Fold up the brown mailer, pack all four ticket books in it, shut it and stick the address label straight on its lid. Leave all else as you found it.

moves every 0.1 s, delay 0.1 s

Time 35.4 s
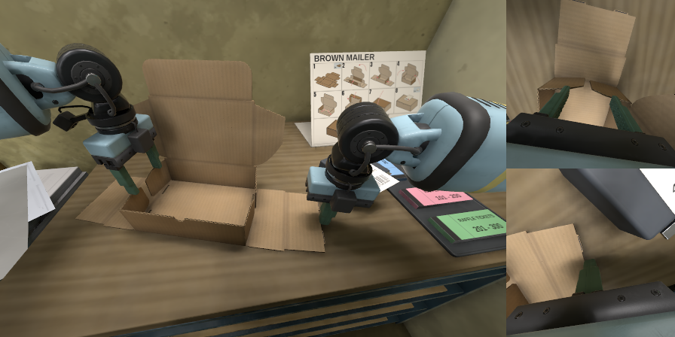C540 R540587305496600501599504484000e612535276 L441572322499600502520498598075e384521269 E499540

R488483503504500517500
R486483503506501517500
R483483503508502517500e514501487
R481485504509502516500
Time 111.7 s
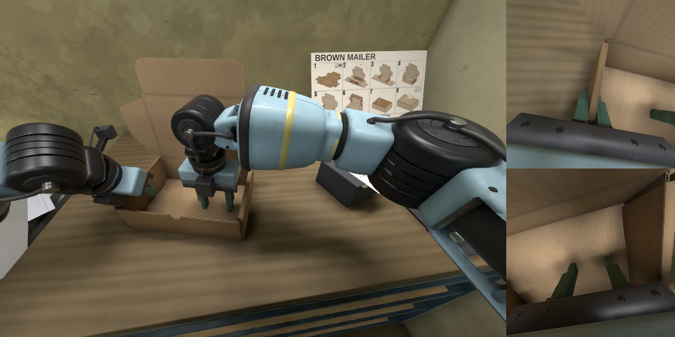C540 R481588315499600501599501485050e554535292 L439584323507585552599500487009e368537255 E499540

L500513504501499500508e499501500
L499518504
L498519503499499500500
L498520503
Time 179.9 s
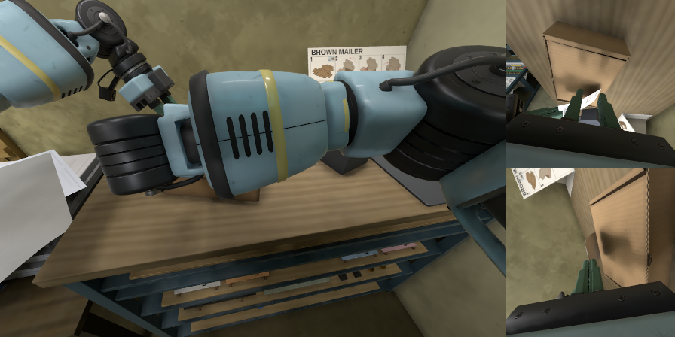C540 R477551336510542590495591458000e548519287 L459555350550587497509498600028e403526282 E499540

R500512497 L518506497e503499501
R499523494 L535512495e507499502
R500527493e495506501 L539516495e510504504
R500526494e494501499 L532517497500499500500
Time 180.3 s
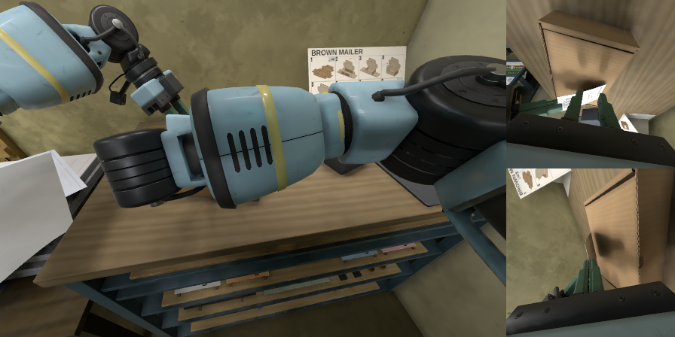C540 R477556334509542590495591458000e547522288 L467557349550587498509497600028e405526282 E499540

R499524494e493502499 L523519498
R499521494e496507501 L515520499
R500513496 L508520500
L505517500
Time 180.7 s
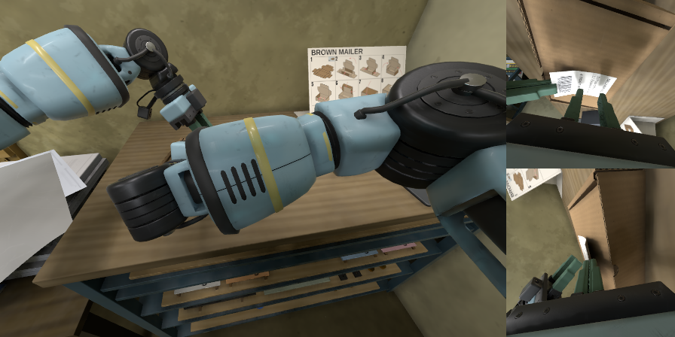C540 R477566332509542590495591458000e545523288 L477565347550587498508498600028e408529284 E499540

L502515499
L500512500
L500508500
R500500499500501500510
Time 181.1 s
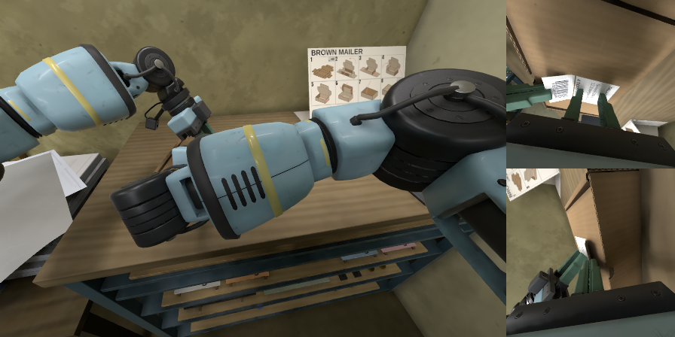C540 R477568331509542590496591458000e545524288 L479570347550586498508497600028e408531285 E499540

R500498498500501500509
R500497496
R499497490
R498498484
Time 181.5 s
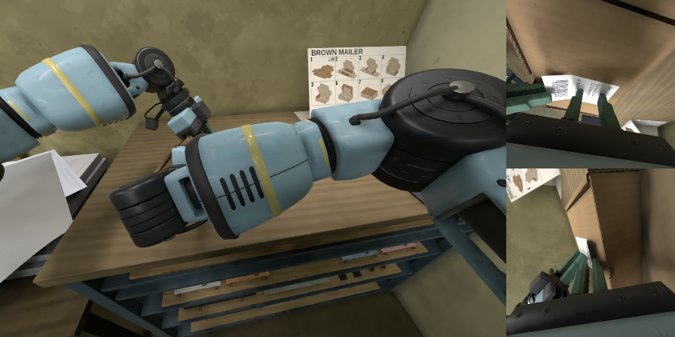C540 R477567331510542590495591458008e545524288 L479570347551586498508497600028e408532285 E499540

R498499483e494491496
R500497483e494482493 L500507500
R510491484 L499500497
R520485484 L499493492
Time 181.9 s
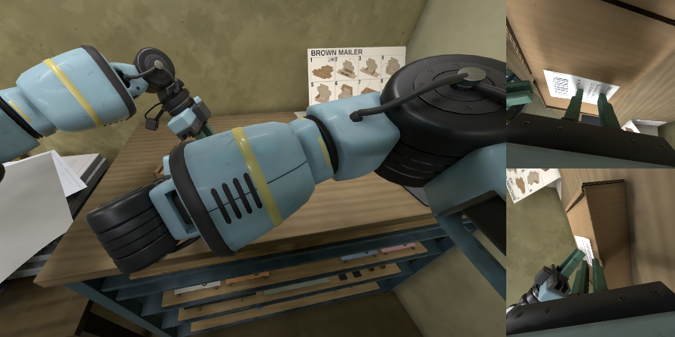C540 R476566324509542590495591458008e543520286 L479571348551586498508497600028e408532285 E499540

R531482486 L498492480
R538483486500500500540 L497496471
R541485489500500499540 L497504477
R543488492499500499540 L499509490
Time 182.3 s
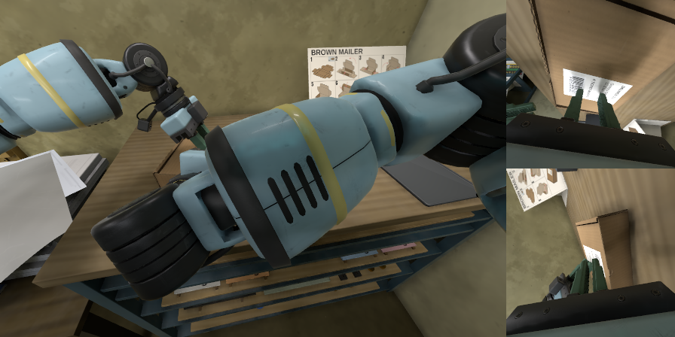C540 R488559316509542590495591458011e554513286 L478568340550587498508497600028e401530282 E499540

R545490495499501500540 L500511498
R545491495500501500531 L501509500
R545491494e545490490 L500508500
R543491495 L500506500
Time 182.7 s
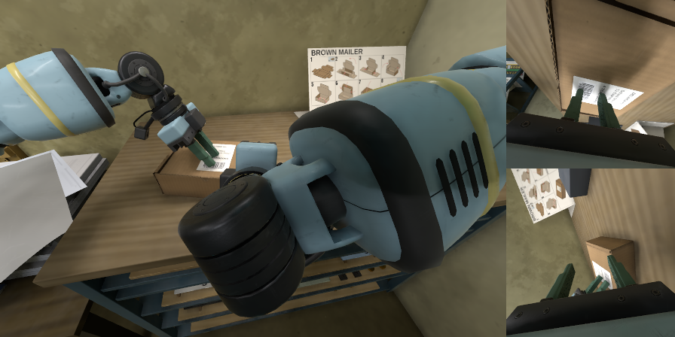C540 R507554313509542590495591458068e572510284 L477571337550586498508497600028e398532281 E499540

R535492496 L497493500
R525495497 L491479500
R513497498 L480467499
L469467497501500500540e486486489
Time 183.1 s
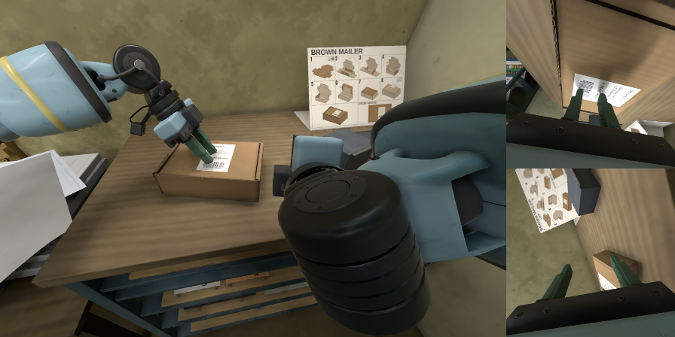C540 R522551311509542590495591458071e588507279 L476567337550587498508498600028e398530280 E499540

L460474497500500500540e481489485
L456482497500500500535e479494484
L455486497e480497485
L455484496e482498486
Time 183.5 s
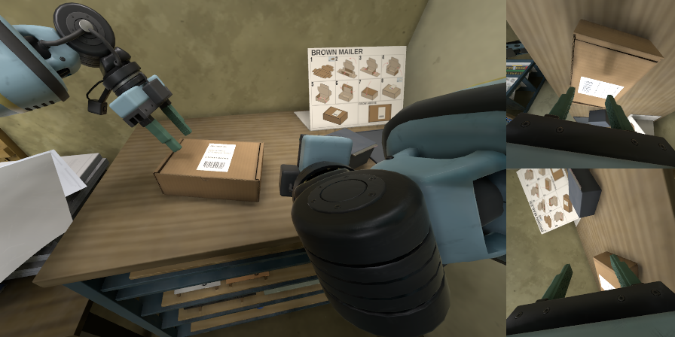C540 R523551310510542590496591458071e590507279 L460555336550587499508497600064e390526274 E499540

L454486496e483498485
L455486496
L464489497
L475492498
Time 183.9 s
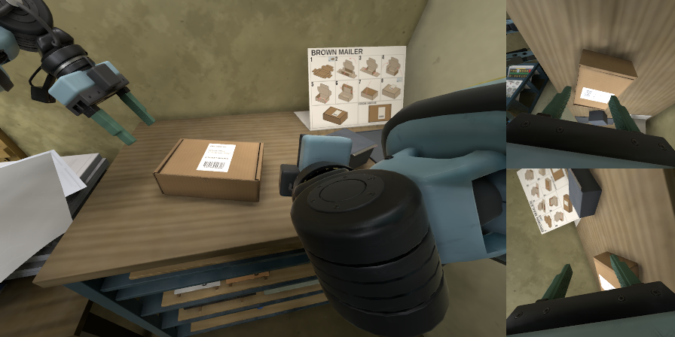C540 R523551310510542590496591458071e590507279 L440549335550587499508497600070e383525268 E499540

L487496499
hold
L500500500
hold
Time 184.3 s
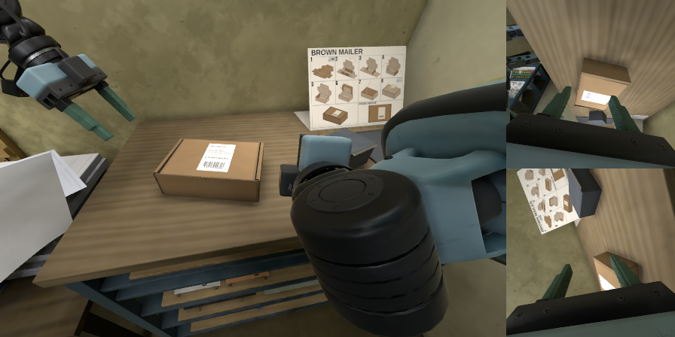C540 R523551310510542590496591458071e589507279 L433547334550587499508497600070e381524266 E499540

hold
hold
hold
hold
L500500501
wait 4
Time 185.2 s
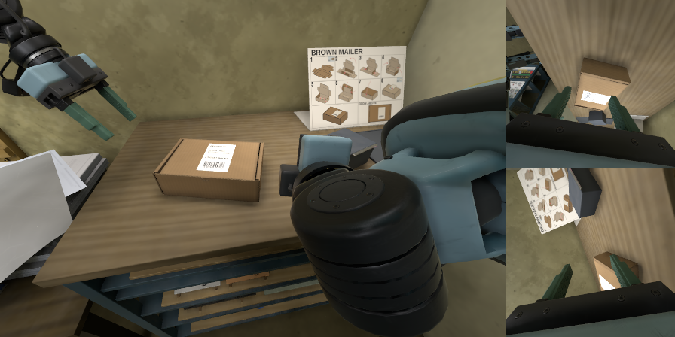C540 R523551310510542590496591458071e589507279 L433547334550587499508497600070e381524266 E499540

hold
hold
hold
hold
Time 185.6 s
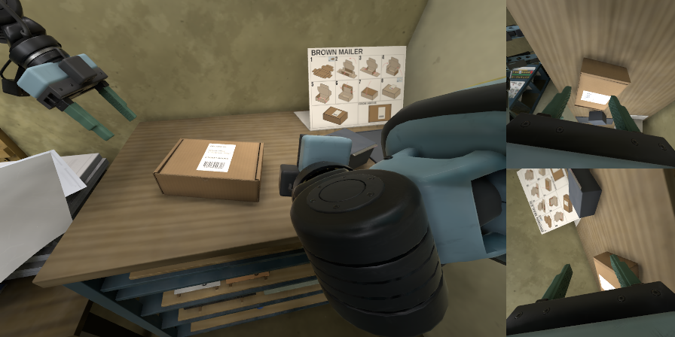C540 R523551310510542590496591458071e589507279 L433547334550587499508497600070e381524266 E499540

hold
hold
hold
hold
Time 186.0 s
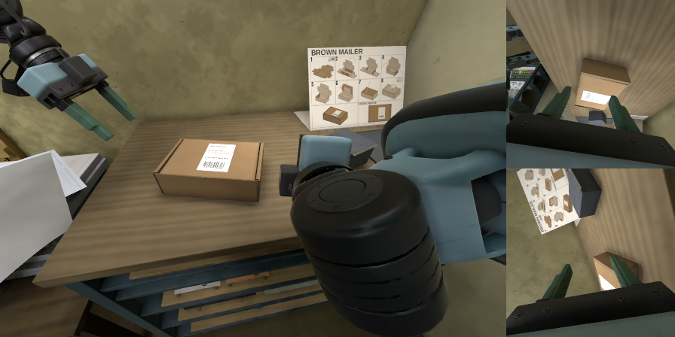C540 R523551310510542590496591458071e589507279 L433547334550587499508497600070e381524266 E499540

done
